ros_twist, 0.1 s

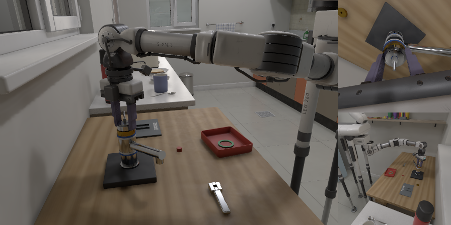R 845 -179 147, 0 -1 -100, -50 87 -1, 43. Base. Camera 1010 450 413, -40 -85 -35, -90 44 -5

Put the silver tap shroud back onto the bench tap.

twist: {linear: {x: 0.000, y: 0.000, z: 0.000}, angular: {x: 0.00, y: 0.00, z: 0.00}}
gripper: {position: 0.058}
cmd_vel: {linear: {x: 0.000, y: 0.000}, angular: {z: 0.00}}
